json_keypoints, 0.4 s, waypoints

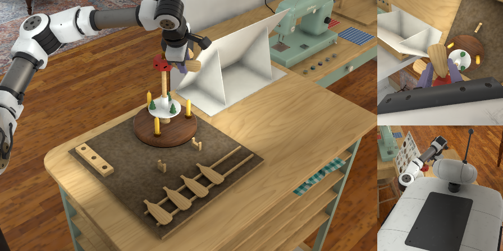R 749 299 269, 23 38 -89, -29 -85 -44, 34. Base. Camera 594 -786 947, 12 76 -64, 99 -14 2
{"arm": {"points": [721.6, 253.0, 376.6, 757.2, 321.9, 281.1, 741.6, 276.0, 257.4]}, "base": [0.0, 0.0, 0.000]}

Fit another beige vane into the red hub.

{"arm": {"points": [721.1, 253.1, 376.6, 758.5, 327.2, 283.8, 739.4, 271.1, 254.8]}, "base": [0.0, 0.1, 0.000]}
